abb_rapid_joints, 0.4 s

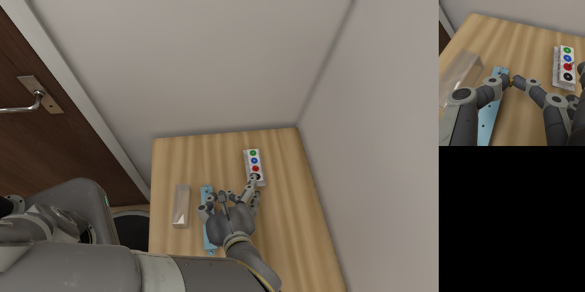R joints 62 23 29 123 18 79 -74, 456 -45 85, 15 78 -61, 99 -16 4, 1, tips 0 -15 175, 30 106 171, 0 10 177, -30 106 171. Torso joints 593. Camera 354 -250 763, 22 45 -87, 90 -44 0
MoveAbsJ [61.6,23.5,28.7,122.7,18.3,78.6,-73.7], vmax, fine, tool0;
g_MoveTo 1.4;
Set_thumb [0.0,-14.6,175.4];
Set_index [30.3,105.8,170.6];
Set_middle [0.0,10.1,177.4];
Set_ring [-30.3,106.0,170.9];
Set_torso [593.4];

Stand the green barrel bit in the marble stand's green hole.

MoveAbsJ [53.5,26.8,31.4,116.8,26.6,70.4,-61.9], vmax, fine, tool0;
g_MoveTo 0.0;
Set_thumb [0.0,-7.6,172.4];
Set_index [30.3,96.5,175.4];
Set_middle [0.0,0.2,173.1];
Set_ring [-30.3,96.7,175.2];
